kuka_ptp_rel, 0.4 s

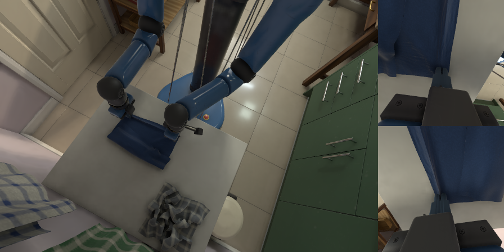R joints -7 4 99 0 -103 -83, 454 -167 794, 0 0 -100, 100 0 0, 2. L joints -24 6 97 0 -103 -66, 437 56 796, 0 0 -100, -100 0 0, 2. Torso joints 678. Base. Camera 605 140 1521, -30 -6 -95, -45 89 8

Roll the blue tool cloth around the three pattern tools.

R: PTP_REL {A1 -0.15, A2 0.68, A3 3.40, A4 -0.61, A5 -1.72, A6 -0.01}
R: GRIP(0.0)
L: PTP_REL {A1 0.52, A2 1.95, A3 3.10, A4 -0.57, A5 -3.66, A6 -0.73}
L: GRIP(0.0)
